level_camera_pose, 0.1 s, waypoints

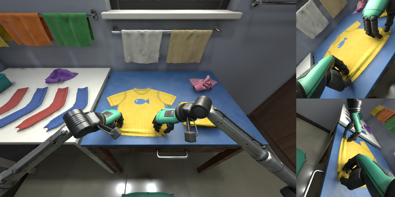R 65 451 238, 0 100 0, -94 0 35, 18, tips 15 30 124, 21 63 126, 4 63 125, -12 59 122, -27 60 109. L -142 450 249, 0 100 0, -34 0 -94, 18, tips 15 -30 124, 21 -62 126, 4 -63 125, -12 -59 122, -28 -61 109. Base. Head 0 33. Camera 1217, 0 71 70, 100 0 0
R516613310500600500406500535018t500500500i500500500m500500500r500500500l500500500 L465613312500600500466500406018t500500500i500500500m500500500r500500500l500500500 B500500500 E500500

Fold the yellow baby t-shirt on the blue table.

R516613309500600499407500536009t500504500i500494500m500495500r500494500l500495500 L464613312500600500467500406008t500495500i500507499m500504500r500505500l501505500 E499500
